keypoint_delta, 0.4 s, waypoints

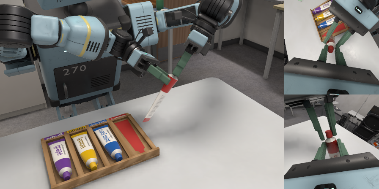R 60 373 697, 72 38 -59, -39 -48 -78, 36. L 86 348 703, -53 81 -25, 12 36 93, 24. Base. Camera 553, -2 51 86, 100 5 0

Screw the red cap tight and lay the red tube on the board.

R500499500497497495502503504 L500500500508499481493501520 B500500500
